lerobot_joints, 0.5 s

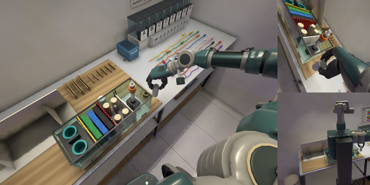R joints 92 84 -117 107 108 -34 -41, 450 -316 163, 1 0 -100, 67 74 1, 27, tips 15 25 124, 24 66 125, 6 68 125, -10 41 56, -22 41 51. Torso joints 779. Base. Head -28 54. Camera 116 -40 710, 51 -27 -81, -47 -88 0
{"j1.pos": 91.8, "j2.pos": 83.9, "j3.pos": -116.9, "j4.pos": 106.6, "j5.pos": 108.0, "j6.pos": -33.5, "j7.pos": -40.8, "grip.pos": 28, "thumb_x.pos": 15.1, "thumb_y.pos": 25.3, "thumb_z.pos": 124.1, "index_x.pos": 24.1, "index_y.pos": 66.3, "index_z.pos": 125.4, "middle_x.pos": 5.9, "middle_y.pos": 67.6, "middle_z.pos": 125.1, "ring_x.pos": -10.2, "ring_y.pos": 41.2, "ring_z.pos": 56.2, "little_x.pos": -21.7, "little_y.pos": 41.1, "little_z.pos": 51.0, "t1.pos": 778.9, "forward.pos": 0.0, "left.pos": 0.0, "turn_left.pos": 0.0, "pan.pos": -28.1, "tilt.pos": 54.4}

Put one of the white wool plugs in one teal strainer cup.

{"j1.pos": 98.4, "j2.pos": 87.4, "j3.pos": -107.5, "j4.pos": 121.4, "j5.pos": 101.7, "j6.pos": -47.8, "j7.pos": -27.2, "grip.pos": 11, "thumb_x.pos": 15.5, "thumb_y.pos": 35.4, "thumb_z.pos": 122.1, "index_x.pos": 23.5, "index_y.pos": 61.2, "index_z.pos": 124.3, "middle_x.pos": 5.6, "middle_y.pos": 63.5, "middle_z.pos": 123.4, "ring_x.pos": -10.1, "ring_y.pos": 43.2, "ring_z.pos": 55.4, "little_x.pos": -21.3, "little_y.pos": 41.2, "little_z.pos": 50.8, "t1.pos": 778.8, "forward.pos": -0.1, "left.pos": 0.0, "turn_left.pos": 0.0, "pan.pos": -28.1, "tilt.pos": 54.4}
